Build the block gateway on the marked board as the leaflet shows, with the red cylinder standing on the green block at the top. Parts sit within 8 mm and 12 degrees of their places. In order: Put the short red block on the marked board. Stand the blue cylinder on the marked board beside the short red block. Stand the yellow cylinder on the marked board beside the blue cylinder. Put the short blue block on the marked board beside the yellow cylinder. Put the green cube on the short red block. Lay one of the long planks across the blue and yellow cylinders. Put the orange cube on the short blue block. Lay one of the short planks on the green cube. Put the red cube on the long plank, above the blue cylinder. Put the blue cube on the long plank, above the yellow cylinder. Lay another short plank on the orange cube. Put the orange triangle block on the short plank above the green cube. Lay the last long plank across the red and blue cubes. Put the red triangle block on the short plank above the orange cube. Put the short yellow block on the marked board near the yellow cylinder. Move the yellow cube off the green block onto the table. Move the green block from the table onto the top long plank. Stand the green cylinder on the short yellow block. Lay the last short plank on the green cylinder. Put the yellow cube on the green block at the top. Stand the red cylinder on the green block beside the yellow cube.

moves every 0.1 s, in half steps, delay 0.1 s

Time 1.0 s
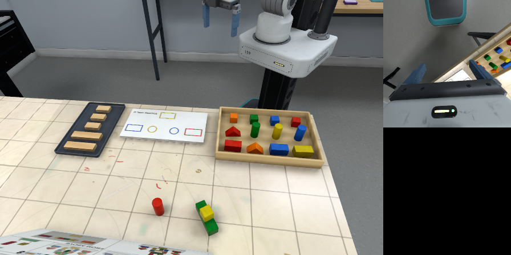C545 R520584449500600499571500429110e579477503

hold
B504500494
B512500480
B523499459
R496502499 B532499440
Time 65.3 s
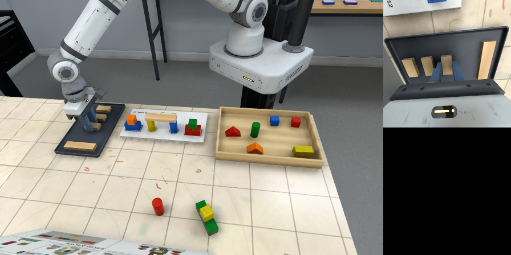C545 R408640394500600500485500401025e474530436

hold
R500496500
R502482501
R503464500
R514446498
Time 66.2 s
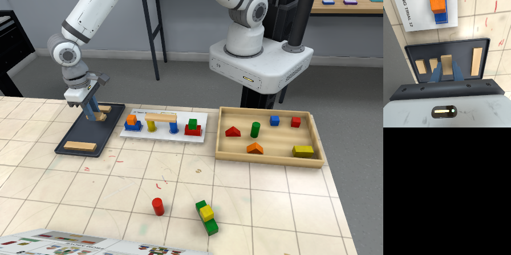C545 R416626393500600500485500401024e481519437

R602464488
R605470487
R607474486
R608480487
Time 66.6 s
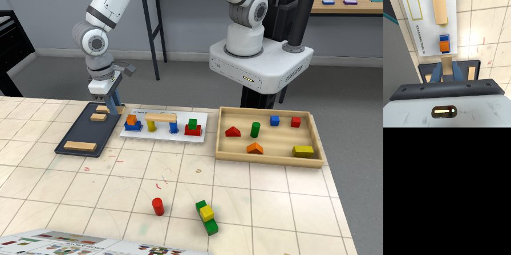C545 R438619390500600500485500401024e494506438

R607484486
R608486487
R608488487
R608492487
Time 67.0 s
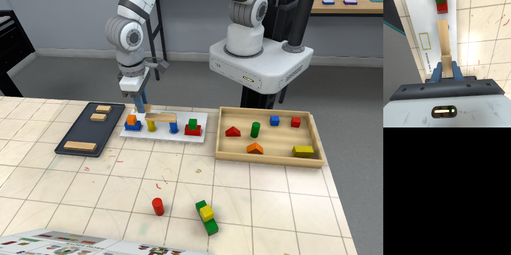C545 R461615387500600500485500401024e507497439

R607496486
R601502486
R594506489
R580512491
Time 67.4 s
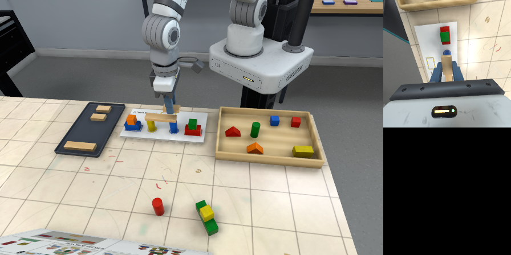C545 R482615384500600500485500401024e519491440

R564516491
R543522493
R525524497
R511516498
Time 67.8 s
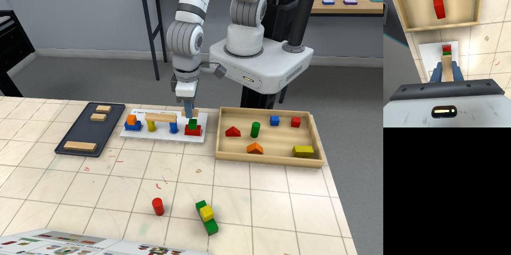C545 R495619383500600500485500401024e524491438

hold
R502500501
hold
R500502500
R500510500
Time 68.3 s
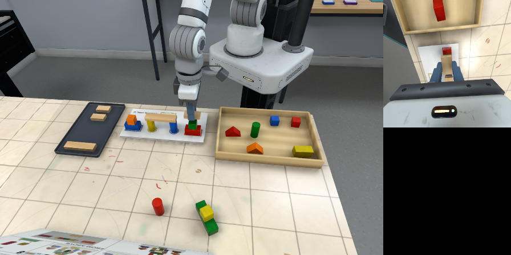C545 R495620382500600500485500401024e524491437

R500520500
R500522500
R500518500
R500510500
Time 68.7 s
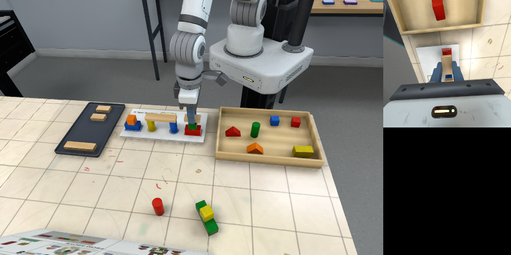C545 R495624382500600500485500401024e523493435

R500506500
hold
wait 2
R500500500500500500513
hold
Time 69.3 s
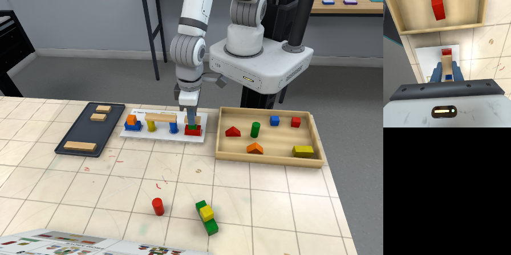C545 R495625382500600500485500401024e523493434

hold
hold
hold
hold
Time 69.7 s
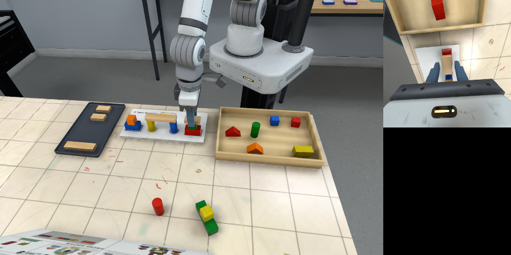C545 R495625382500600500485500401037e523493434

R500490500
R500472500
R514456501
R538450503
R566458505500502500500
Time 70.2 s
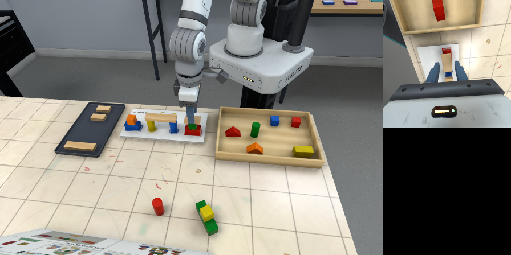C545 R496620382500600500485500401037e525491437

R591474506
R607488508500504500500
R614496509500504500500
R617500508500504500500
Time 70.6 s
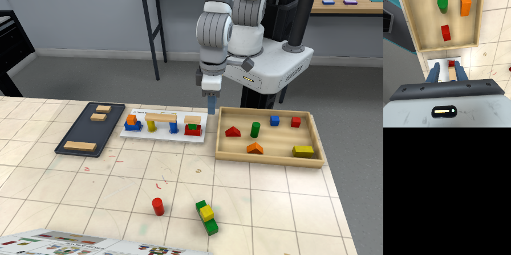C545 R514614384500600500483500401037e535486443

R615506507
R615508507501504498500
R614512509
R614516509498504499500
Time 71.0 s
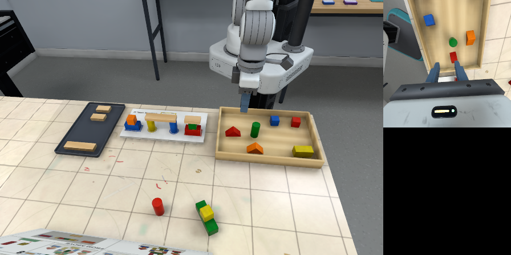C545 R538615385499600500481500402037e545484445

R614522509
R611524506500504497500
R604528506
R591530506501502498500
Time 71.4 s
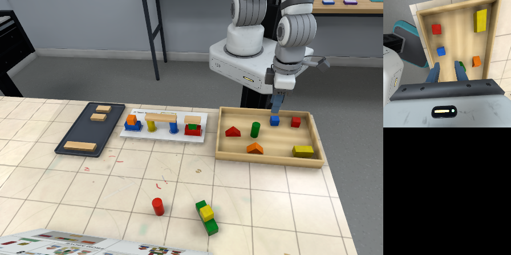C545 R562619387500600500478500402037e554485443

R576532505500502500500
R557532501
R536532502
R519526502
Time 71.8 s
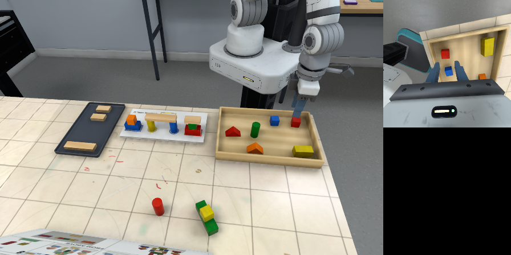C545 R578625389499600500477500403037e563488437

hold
hold
hold
hold
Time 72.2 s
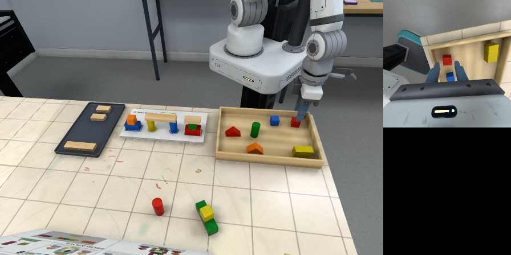C545 R580629389500600500477500403037e565490435

R500516500500504500500
R500532500
R500538500
R500532500
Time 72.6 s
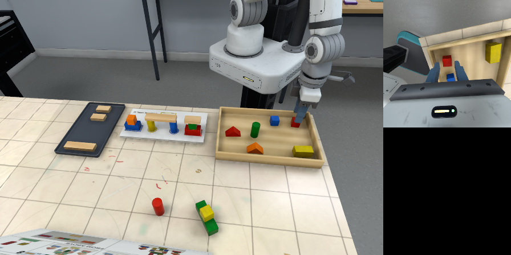C545 R580631389500600500475500403037e566492432

R500522500
R500514500
R500506500
R500502500
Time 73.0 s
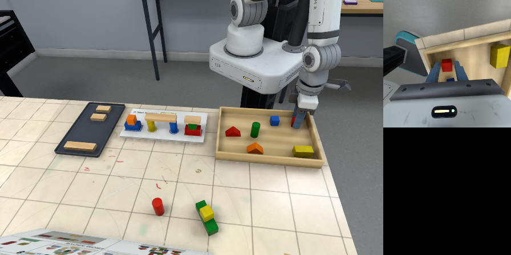C545 R580637389500600500475500403037e567495428

hold
hold
R500500500500502500463
hold
hold
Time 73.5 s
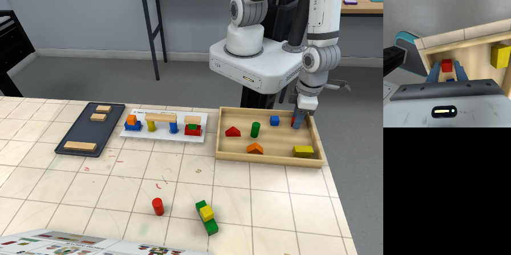C545 R580638389500600500475500403037e567495428

hold
hold
hold
R500490500
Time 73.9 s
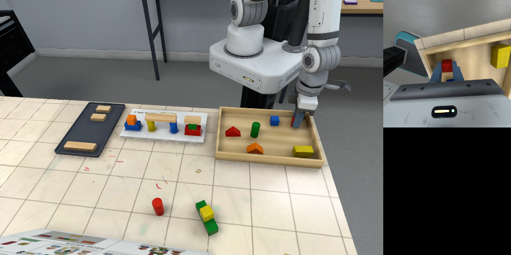C545 R580638389500600500474500403024e567495428

R500474500
R489458502
R470450500500498500500
R444452498
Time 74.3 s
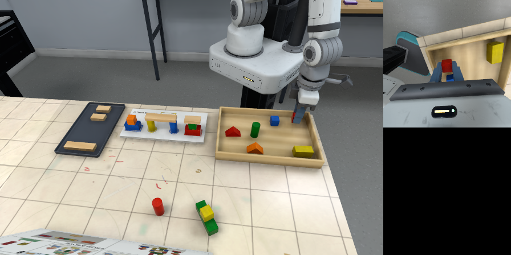C545 R579632389500600500474500403024e566492431

R421456498500498500500
R406460499500498500500
R398466498502496501500
R397470497502496501500
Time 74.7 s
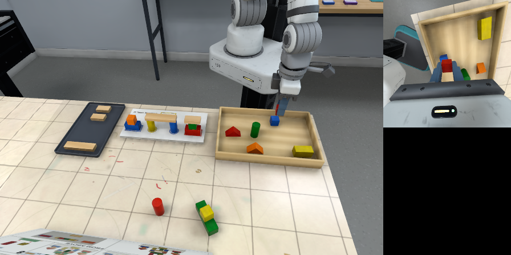C545 R562622388501600500476500403024e556487439

R395474496
R395476496499496502500
R392478496
R392480496502496501500
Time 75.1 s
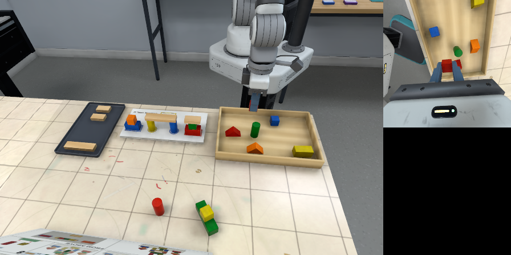C545 R543618387501600500479500402024e546484444

R392482496502496501500
R392484496
R392486496500498503500
R391488495502496501500
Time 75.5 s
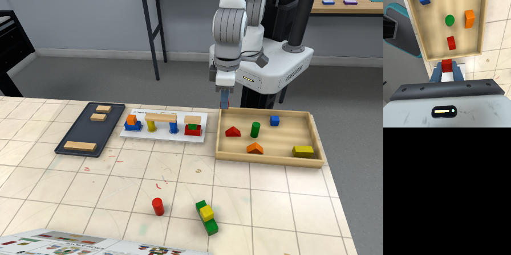C545 R518613386501600500481500402024e538484445

R391492495
R395496496499496502500
R401500495499496502500
R412504496
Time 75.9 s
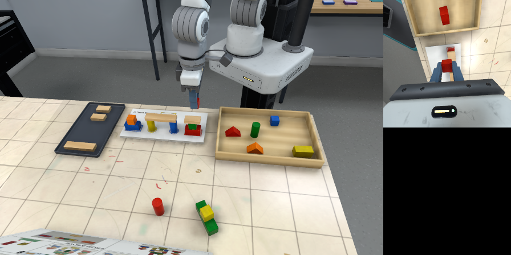C545 R495612385501600500484500401024e528487444

R425510496
R444516498502498501500
R464520498
R480518500
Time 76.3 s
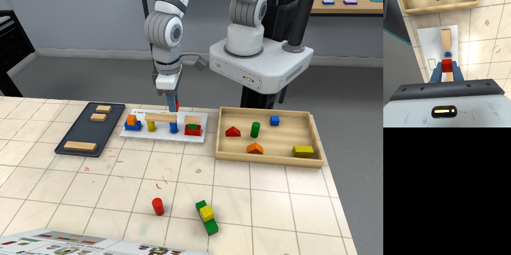C545 R481614385500600501485501401024e520490441

hold
hold
hold
hold
R500512500
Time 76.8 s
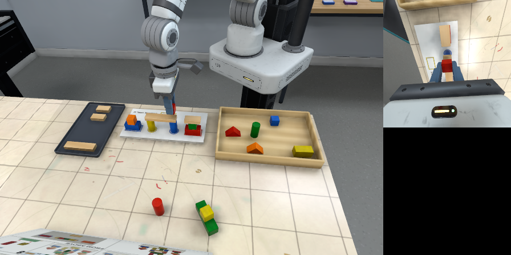C545 R479616385500600501485501401024e518492439

R501522498
R501524498
R500518500
R499512502
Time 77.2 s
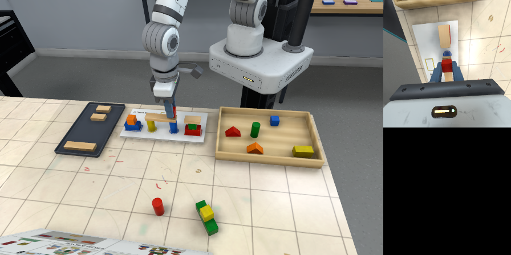C545 R480619384500600501485501401024e517493437

R500506500
hold
hold
hold
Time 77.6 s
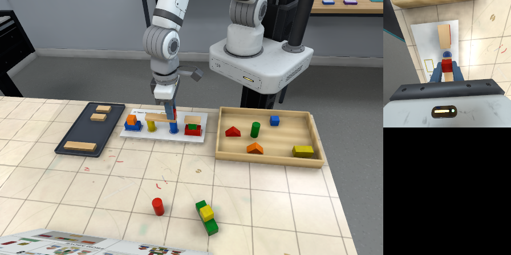C545 R480621385500600501485501401024e516494437

R500502500498500499512
hold
R500500500500500500500
R500500500
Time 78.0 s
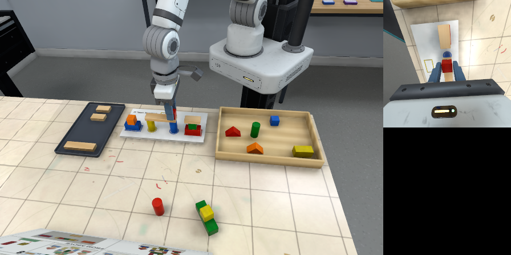C545 R479621385500600500485500401034e516494437

hold
hold
R500490500
R500474500
R507458500
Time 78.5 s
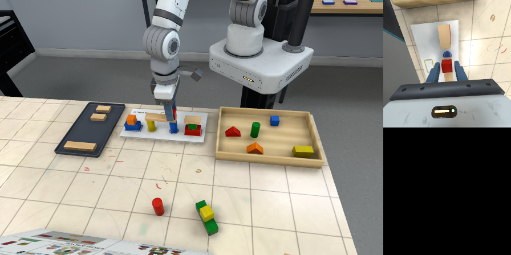C545 R479621385500600500485500401036e516494437

R519448502
R542452504500498500500
R572468507
R595486507500498500500
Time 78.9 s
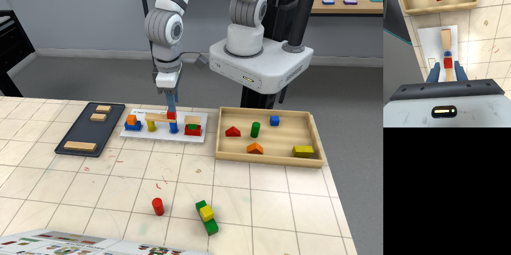C545 R484611385500600500486500401036e522489442

R605496507500496500500
R607504508
R605510507500496500500
R605514507
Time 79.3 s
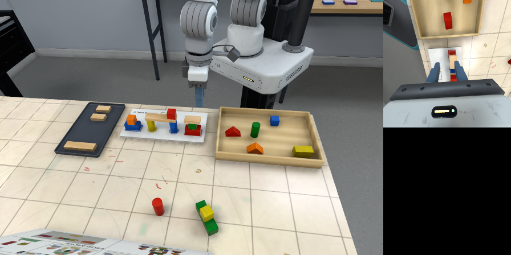C545 R505609387499600500488500401036e532485447

R605516507501496498500
R604518509
R604522509500498497500
R604526509498498499500
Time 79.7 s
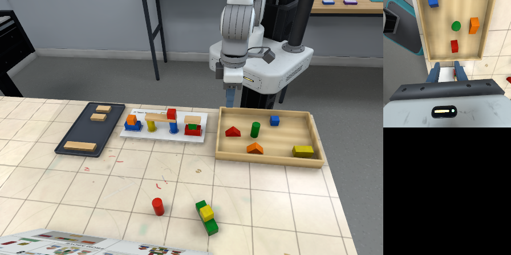C545 R527613388499600501490501400036e541483448

R602528508498496499500
R598532507
R589534505501498498500
R578534504501498498500
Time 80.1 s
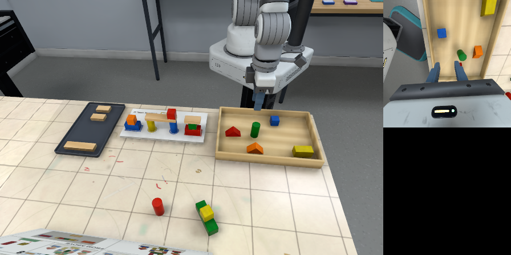C545 R546618390499600500492500400036e549484445

R563534503
R546532502498498499500
R529532502
R516524502
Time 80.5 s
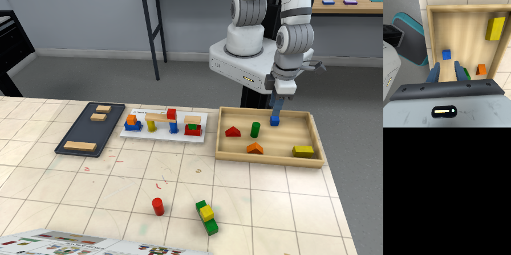C545 R562626391499600500493500400036e555487439

hold
hold
hold
hold
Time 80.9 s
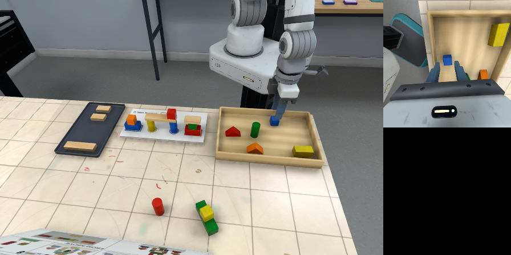C545 R564629391500600500494500400036e556488436

R500516497
R500532497
R500538497
R500530500
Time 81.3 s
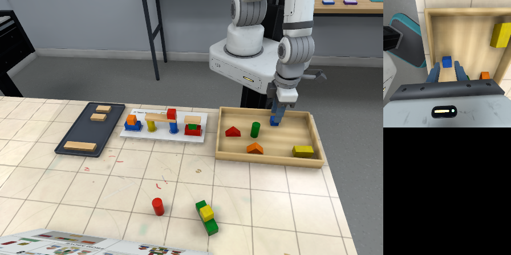C545 R564632391500600500494500400036e557490433

R500522500
R500516500
R500508500
hold
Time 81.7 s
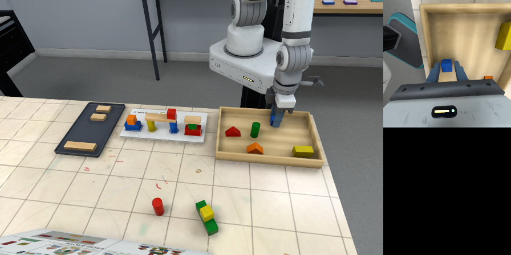C545 R564638391500600500494500400036e558493428

hold
hold
R500500500500500500464
hold
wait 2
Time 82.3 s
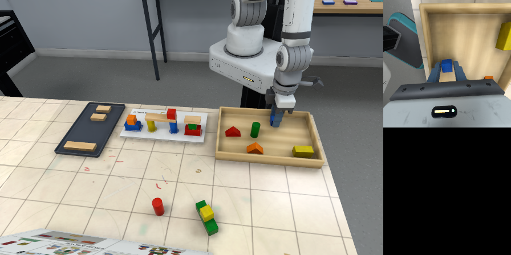C545 R564638391500600500494500400033e558493428

hold
hold
R500490500
R500472500
R487456500
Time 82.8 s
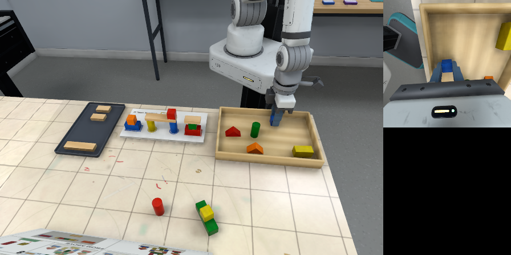C545 R564637391500600500494500400024e558493428

R468446499500502500500
R444446498
R421448498
R406454499500502500500
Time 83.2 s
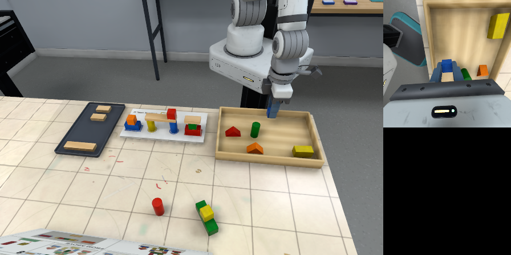C545 R557627391500600500493500400024e553487438

R397460497
R395466496502504501500
R392468496
R391472498
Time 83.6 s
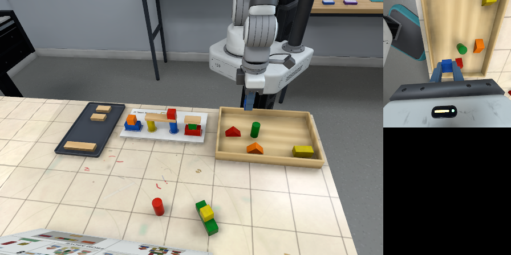C545 R537618390501600500491500400024e544484445

R391476498500502503500
R390478496
R390480496502502501500
R388484495500504500500
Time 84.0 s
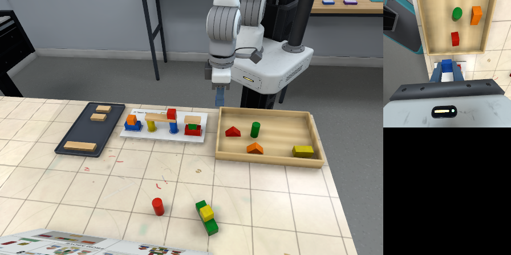C545 R514613389500600500490500401024e536484447

R388488495
R388490495
R388494495500502503500
R391498495500504503500
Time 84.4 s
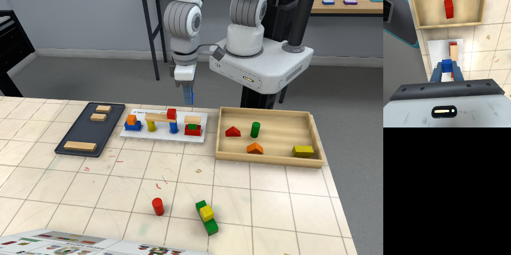C545 R491609388501600500488500401024e526486446

R397504497
R408512498500502500500
R424520497
R447526497
